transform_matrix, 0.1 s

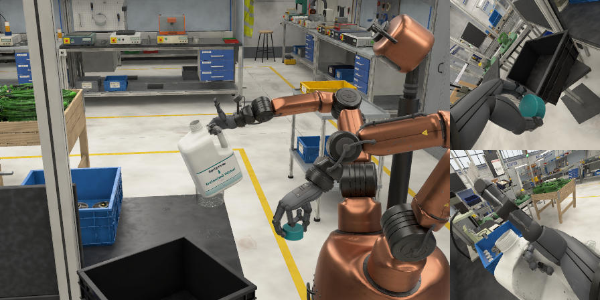R 492 -456 368, 80 46 -40, 44 -89 -14, 7, tips 103 3 28, 23 22 64, 4 25 71, -13 28 56. L 350 260 356, -1 0 -100, -98 -18 1, 40, tips 14 -12 104, 20 -65 105, 5 -65 105, -8 -36 47. Camera 614 1250 897, -11 -94 -33, -99 11 0
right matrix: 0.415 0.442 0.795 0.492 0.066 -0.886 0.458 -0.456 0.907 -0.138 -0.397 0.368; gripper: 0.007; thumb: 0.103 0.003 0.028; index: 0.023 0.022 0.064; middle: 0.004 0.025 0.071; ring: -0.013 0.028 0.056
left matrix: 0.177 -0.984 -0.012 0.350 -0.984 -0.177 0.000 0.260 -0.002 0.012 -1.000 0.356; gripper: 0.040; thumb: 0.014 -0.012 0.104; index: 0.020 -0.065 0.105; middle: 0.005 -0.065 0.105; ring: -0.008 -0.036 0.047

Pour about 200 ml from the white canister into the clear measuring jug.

right matrix: 0.335 0.429 0.839 0.510 0.055 -0.898 0.437 -0.432 0.941 -0.101 -0.324 0.356; index: 0.023 0.022 0.063; middle: 0.004 0.024 0.070; ring: -0.014 0.029 0.052
left matrix: 0.177 -0.984 -0.011 0.349 -0.984 -0.177 -0.002 0.261 0.000 0.011 -1.000 0.356; gripper: 0.025; thumb: 0.015 -0.046 0.094; index: 0.018 -0.047 0.101; middle: 0.004 -0.048 0.100
